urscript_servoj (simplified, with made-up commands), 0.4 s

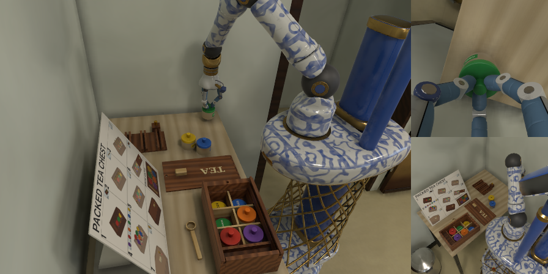R joints 41 42 -29 111 34 35 -73, 250 -387 80, 0 0 -100, 94 -33 0, 10, tips 0 -13 146, 12 8 146, -10 5 146. Torso joints 570. Base. Camera 731 631 759, -34 -72 -60, -92 39 5
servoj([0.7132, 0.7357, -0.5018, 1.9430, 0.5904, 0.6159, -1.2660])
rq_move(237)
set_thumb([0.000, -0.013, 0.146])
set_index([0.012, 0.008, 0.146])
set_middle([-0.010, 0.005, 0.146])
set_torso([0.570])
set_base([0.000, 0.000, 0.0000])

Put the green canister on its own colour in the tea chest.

servoj([0.5538, 0.5322, -0.6218, 2.0013, 0.4466, 0.7492, -1.1095])
rq_move(255)
set_thumb([0.000, 0.002, 0.137])
set_index([-0.007, -0.005, 0.134])
set_middle([0.008, -0.005, 0.134])
set_base([0.000, 0.000, -0.0001])
